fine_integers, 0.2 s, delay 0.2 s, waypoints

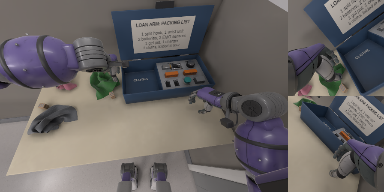R 359 -235 843, 1 0 -100, 90 43 1, 38, tips 15 20 125, 24 74 125, 6 73 126, -10 40 66. L 486 127 903, 0 0 -100, -100 -10 0, 34, tips 15 -22 125, 24 -71 125, 7 -71 125, -10 -40 66. Base. Head 0 60. Camera 156 0 1285, 50 0 -87, 0 -100 0
35892,-23538,84293,16776,26489,45,3793,1463,2027,12465,2408,7354,12493,627,7285,12571,-982,4035,6585,48569,12724,90316,23244,-21097,37,3384,1485,-2238,12460,2358,-7126,12522,657,-7117,12515,-990,-4037,6583,0,0,0,-11,10487

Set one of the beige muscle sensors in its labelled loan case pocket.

35919,-23556,84298,16776,26483,30,3909,1477,1969,12465,2404,7327,12586,630,7278,12575,-988,4112,6513,47660,16711,90150,23803,-20425,21,3386,1500,-2255,12423,2355,-7132,12520,654,-7124,12511,-988,-4026,6552,7,-59,-3,-13,10487
